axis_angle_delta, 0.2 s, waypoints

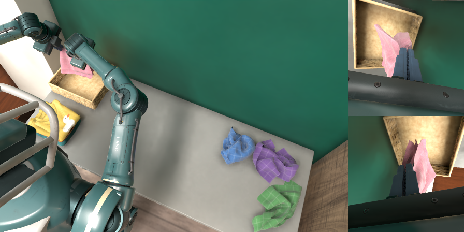R 555 173 1009, 38 26 -89, -92 -1 -40, 3. L 550 294 1027, 39 6 -92, 92 0 39, 2. Base. Camera -14 -397 1911, 46 15 -88, 39 -92 5

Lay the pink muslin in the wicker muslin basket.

right position: 1.7 0.3 -0.6; rotation: 0.41 -0.90 -0.16 4.8; gripper: 0.2
left position: 2.3 0.4 -0.5; rotation: 0.49 -0.87 -0.09 4.6; gripper: 0.0
base: 0.0 0.0 0.0
